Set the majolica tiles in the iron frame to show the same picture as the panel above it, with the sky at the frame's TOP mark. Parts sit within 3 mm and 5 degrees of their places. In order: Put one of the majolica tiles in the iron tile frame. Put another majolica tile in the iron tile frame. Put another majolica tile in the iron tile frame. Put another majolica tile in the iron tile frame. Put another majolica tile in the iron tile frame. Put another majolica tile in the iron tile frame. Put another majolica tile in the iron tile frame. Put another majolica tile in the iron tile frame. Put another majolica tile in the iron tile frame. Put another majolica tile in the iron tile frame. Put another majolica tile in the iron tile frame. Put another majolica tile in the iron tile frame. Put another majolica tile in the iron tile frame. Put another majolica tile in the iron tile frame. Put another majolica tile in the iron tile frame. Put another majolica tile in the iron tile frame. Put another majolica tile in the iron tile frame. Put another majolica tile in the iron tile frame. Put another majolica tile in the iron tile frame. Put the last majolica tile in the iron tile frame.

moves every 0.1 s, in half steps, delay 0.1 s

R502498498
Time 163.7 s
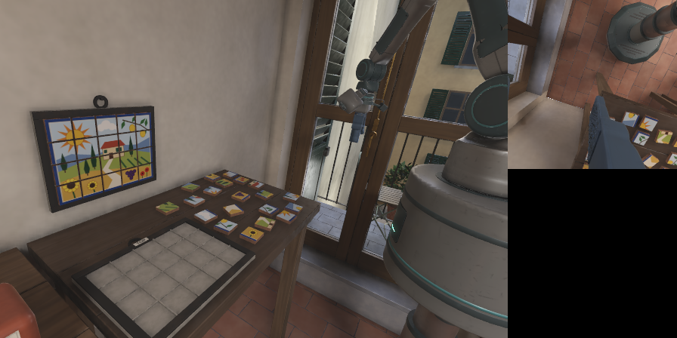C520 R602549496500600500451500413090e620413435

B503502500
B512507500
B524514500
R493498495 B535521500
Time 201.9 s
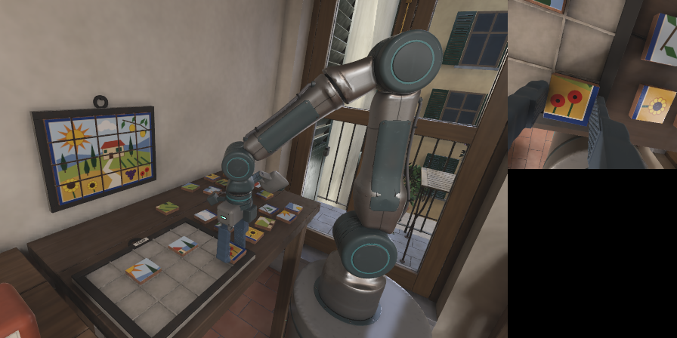C520 R501610397506599510553488584055e570486384

R502504500
hold
hold
R502498500500500500510
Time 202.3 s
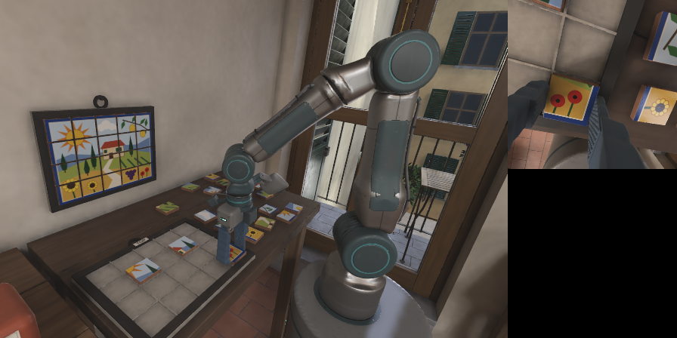C520 R501611397506599510553489584055e569486384

R502498500500500500506
hold
hold
R502494500
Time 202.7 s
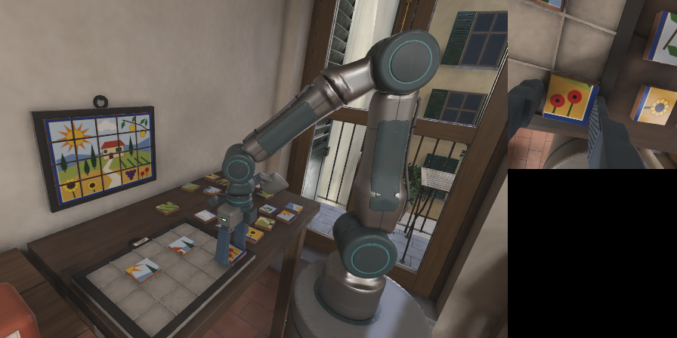C520 R501611397506599510553488584061e569486384

R502474500
R502454502
R507456507500506500500
R513472516500514500500
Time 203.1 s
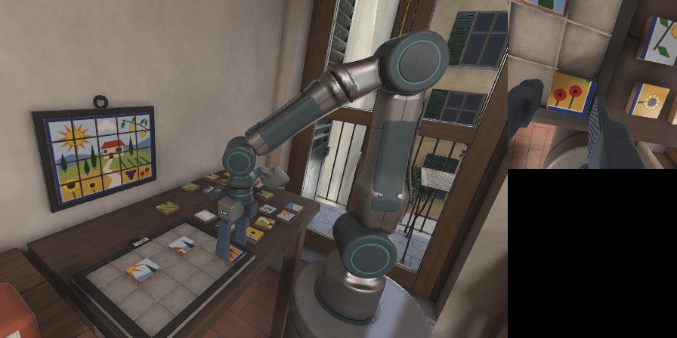C520 R501605397506599510553489584061e573486384

R525484532500526500500
R537490552500538500500
R553494575500546500500
R563498592500550500500
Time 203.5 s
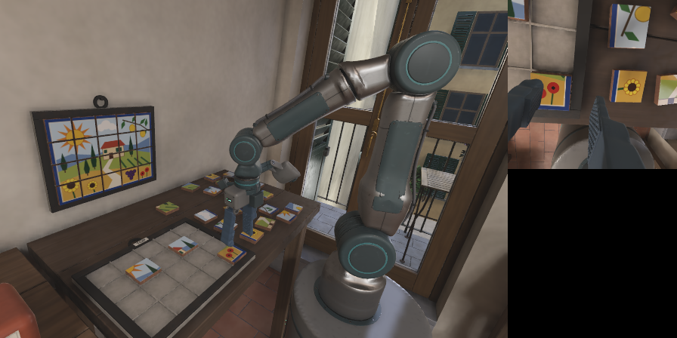C520 R507602405508599508570489571061e578486383

R571500600500550500500
R573502600500550500500
R574504598502550500500
R576504595502552500500
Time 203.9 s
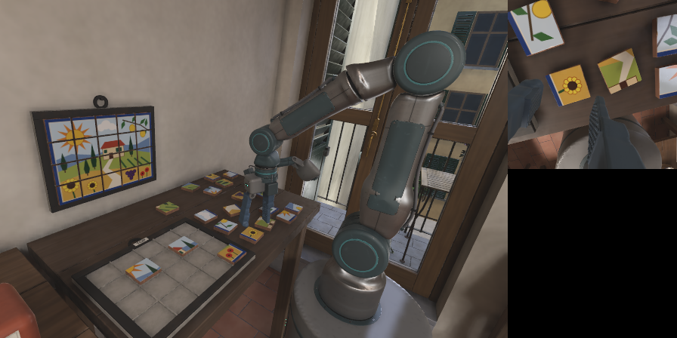C520 R521603425509600503590491542061e581486381

R577502593502552500500
R577502591504552499500
R579502589504550499500
R580504586504550499500
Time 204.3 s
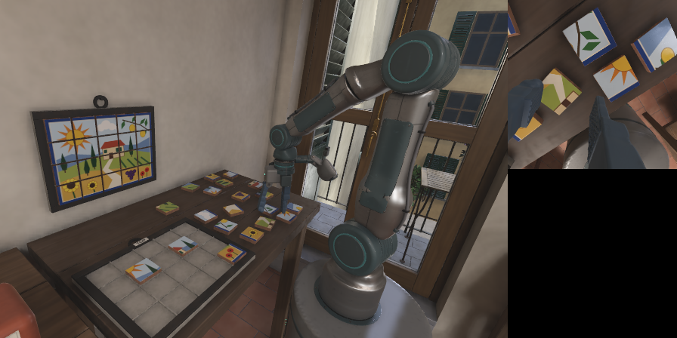C520 R536604444508600500599492507061e578486382

R577504581502550500500
R569506570502550498500
R557508554502548498500
R545510540504544497500
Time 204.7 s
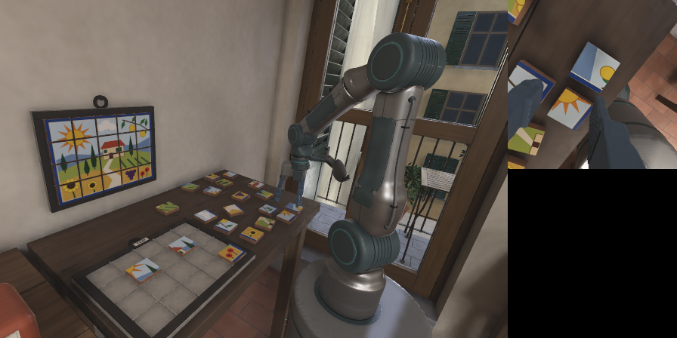C520 R550605459507600496596492472061e575486389

R530510527504534499500
R517510515502520500500
R509506506502510500500
R504502501
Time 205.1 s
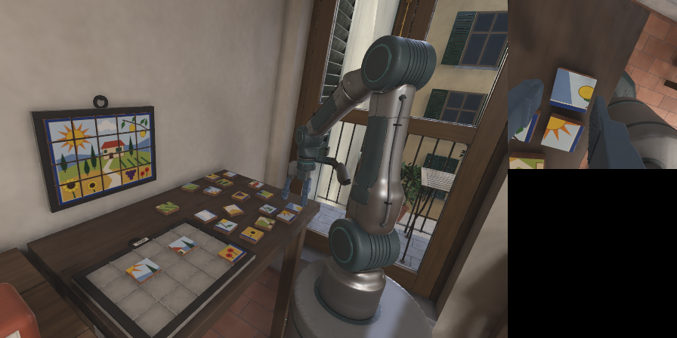C520 R556608465506600496588493452061e574487394

R502500498
hold
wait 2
R500514498
R500528498
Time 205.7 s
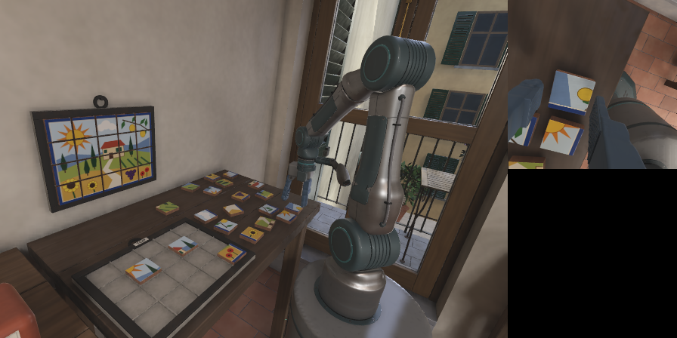C520 R556608465506600497587493452061e574487395

R500532498
R502524498
R502512498
R502502498500500500490
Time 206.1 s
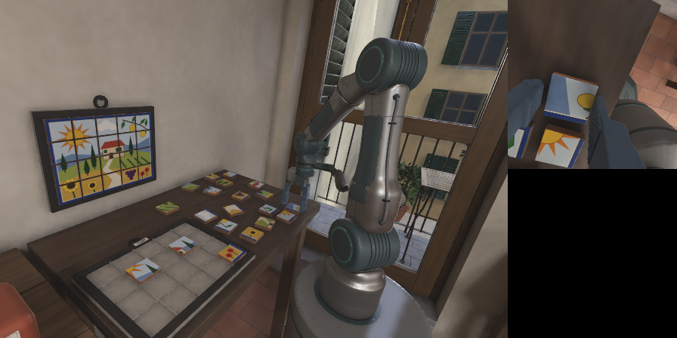C520 R556614465507600497587493452061e572487399

hold
hold
hold
R500494498
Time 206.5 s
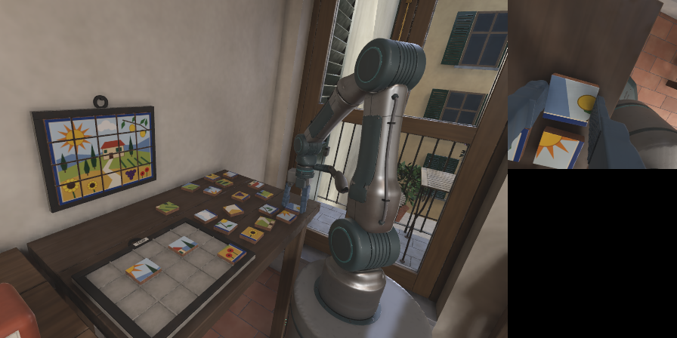C520 R556615465507600496587493452055e572487399

R500470498500500500494
R500448498500502500500
R494452491500508500500
R485472485500516500500
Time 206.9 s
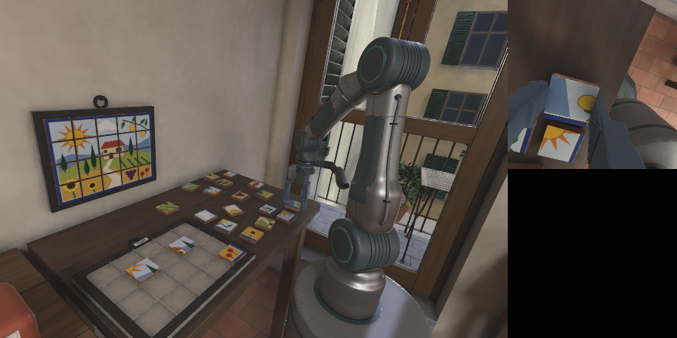C520 R556610465507600496587492451055e573487396

R468486470500528500500
R451490457500542500500
R436492443500558500500
R427494439498570500500
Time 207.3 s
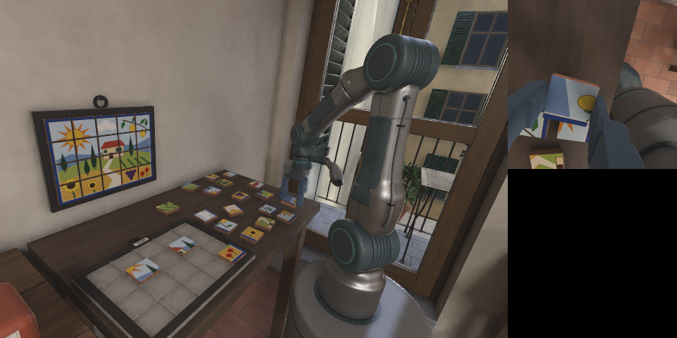C520 R550606460507600496576492435055e574486391

R423496438498576502500
R421498438498576502500
R419498440498576502500
R418496445498576502500
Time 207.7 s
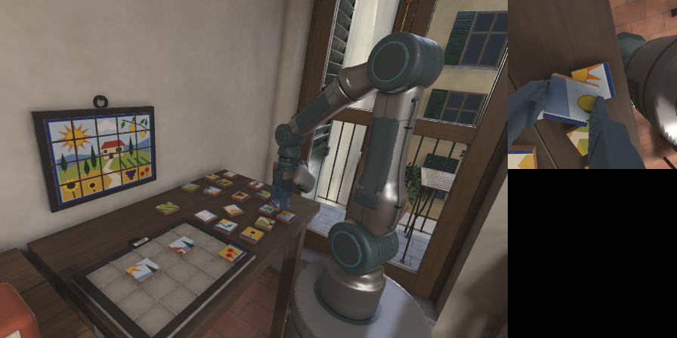C520 R534605448504600493534492406055e574486388

R419496449499576504500
R417496451499576504500
R417498453498578502500
R420498455498578502500
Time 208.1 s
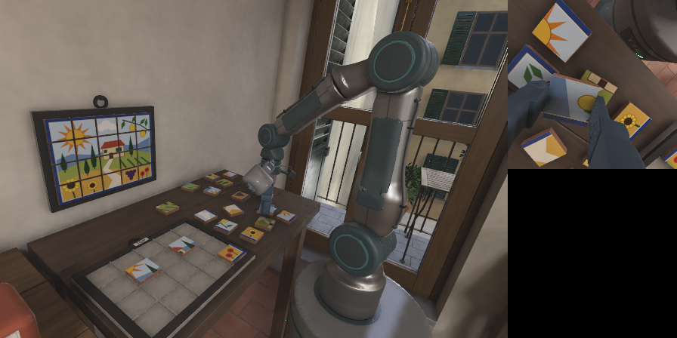C520 R518605437499600492481492402055e573486387

R421496459500576502500
R421496460501576504500
R423498462501576504500
R426498466501576504500
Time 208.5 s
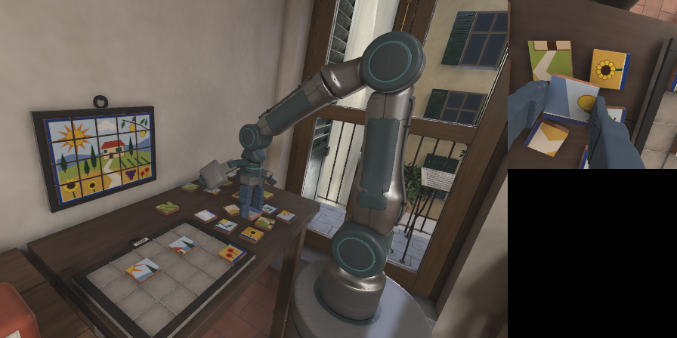C520 R501605428496600494433493426055e569486389

R428496467500576502500
R428496467498578502500
R432496466500578502500
R435498468500576502500
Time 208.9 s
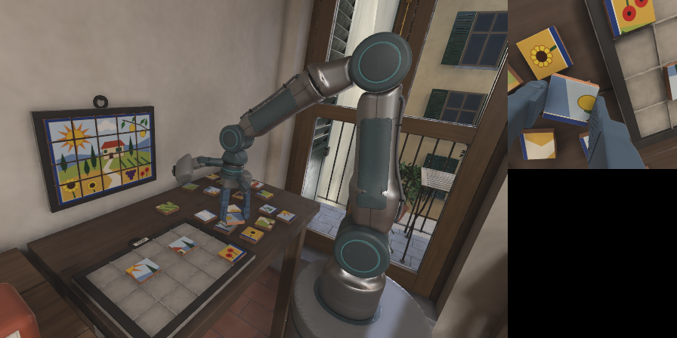C520 R486605421492600498404492472055e562487390

R439498469500576502500
R443500470500574502500
R450500471500566502500
R458502474502554502500
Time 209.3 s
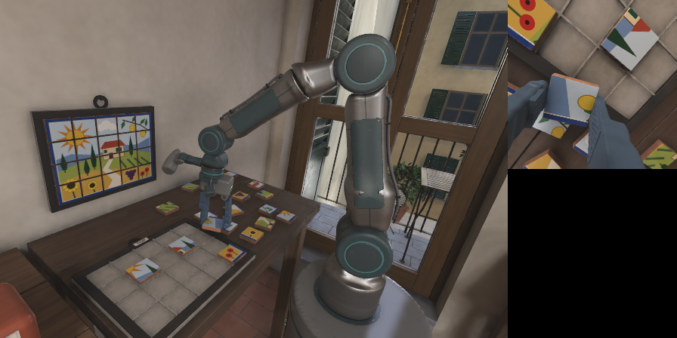C520 R473605415492600502404491525055e555489390

R472504481500536502500
R486504489500522500500
R495502495500510500500
R498500498500504500500
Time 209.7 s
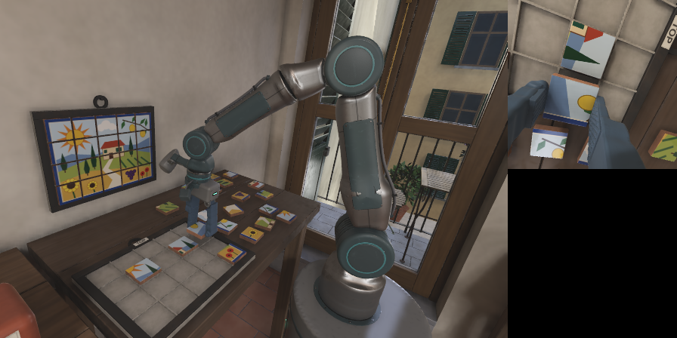C520 R467606411492600505415491551055e549490390

hold
hold
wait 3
R502498502
R505498503
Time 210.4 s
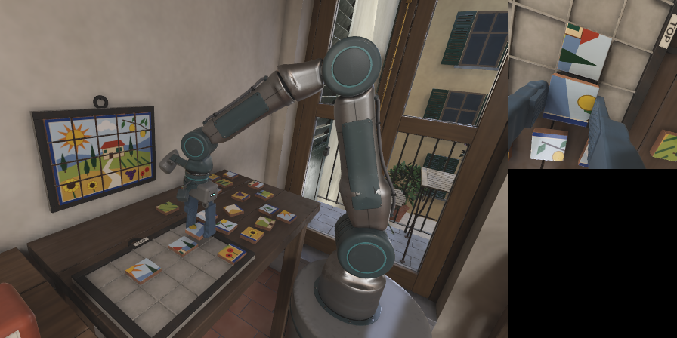C520 R466606411492600505415491553055e548490390

hold
hold
hold
R500508500
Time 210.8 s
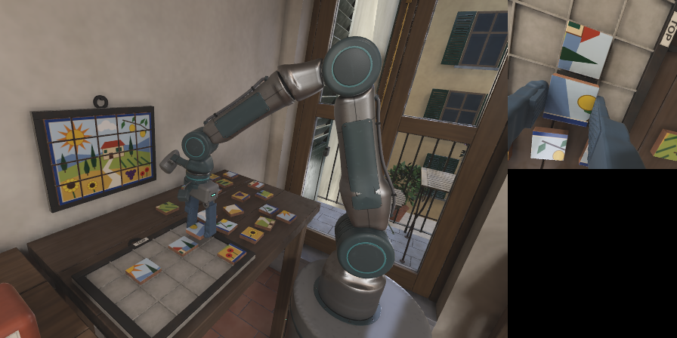C520 R466606411492600505415491553055e549490390

R500518500
R502520500
R502514500
R502508500
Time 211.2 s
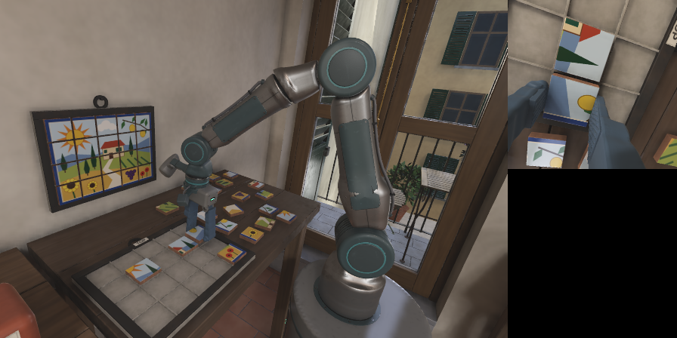C520 R466610411492600505415491553055e547491390

R502506500
hold
hold
hold
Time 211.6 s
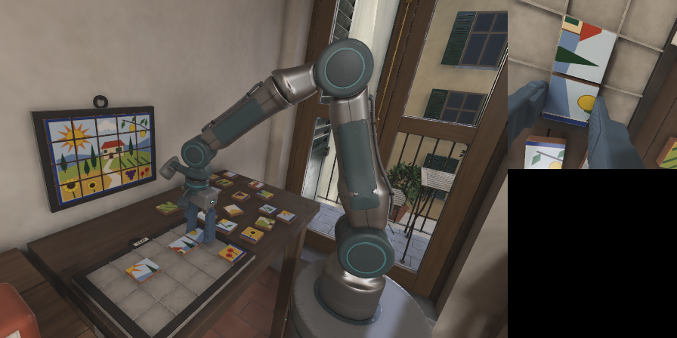C520 R466611411492600505415491553055e546491390

R502498500502500502510
R502498500502500502506
R502498500500500500500
hold
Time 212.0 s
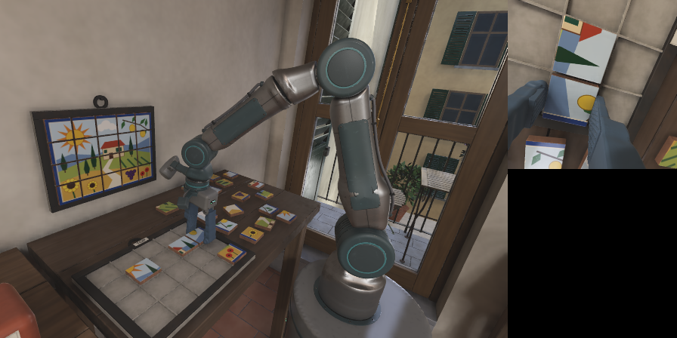C520 R466611411492599506416490553062e546491390

hold
hold
R502486502
R500464502
R501452504
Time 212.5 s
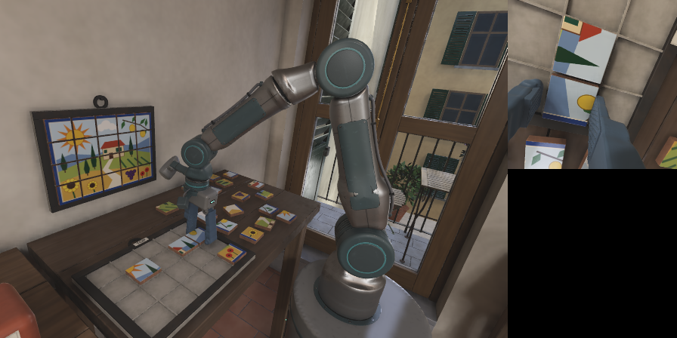C520 R466611411492600506416490553061e546491390

R504462509
R509478525500498500500
R517488544
R525492566500498500500
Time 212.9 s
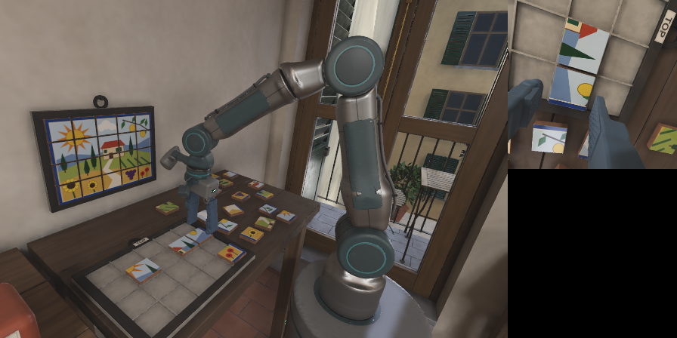C520 R466604414492600506415490552061e550490390

R533496585
R535500595500498500500
R535500597
R536502599
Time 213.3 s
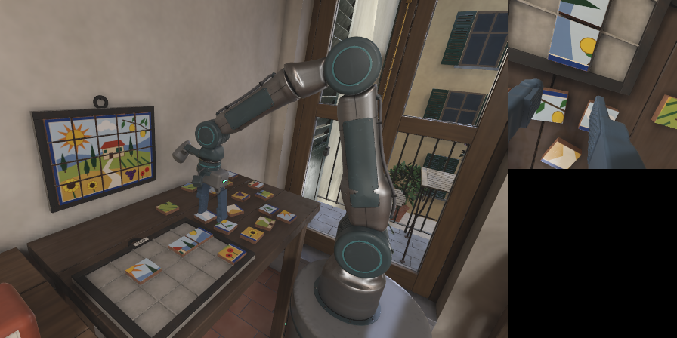C520 R472603429492600505415491551061e552490394

R536500599502498498500
R534502599
R535502597
R535502597
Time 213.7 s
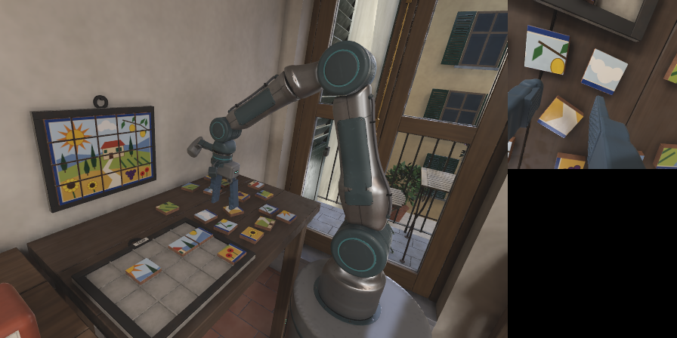C520 R479604450493600505414492550061e551491401

R536500599502498500500
R533502597
R533504595
R531506584500498498500
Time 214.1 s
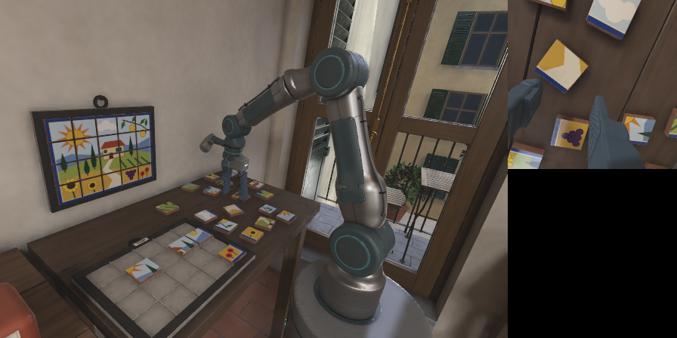C520 R486604470493600504413492549061e550493410

R526508568
R517510548
R512510528
R507508513
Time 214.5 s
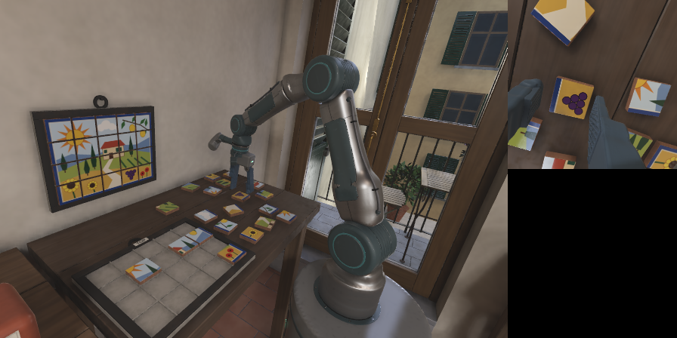C520 R491606485494600503413493548061e548497418

R503504506502498500500
hold
hold
hold
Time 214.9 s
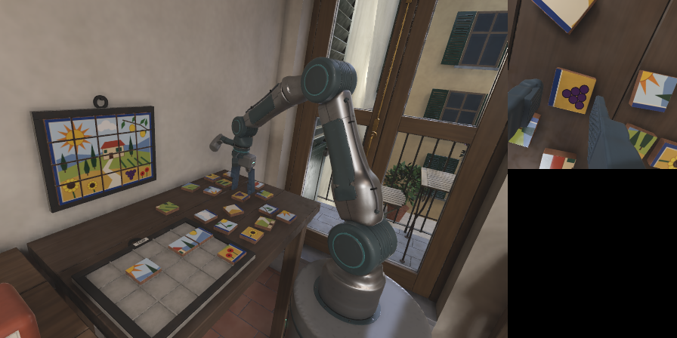C520 R492608487494600504412493547061e547497420

hold
hold
R499496496
R499496494
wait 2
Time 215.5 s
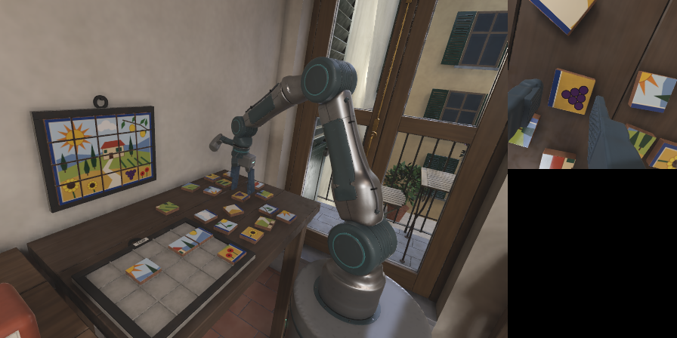C520 R491608487494600504412493547061e547497420

hold
R502514498
R501528496502500500500
R501532496
R501524496
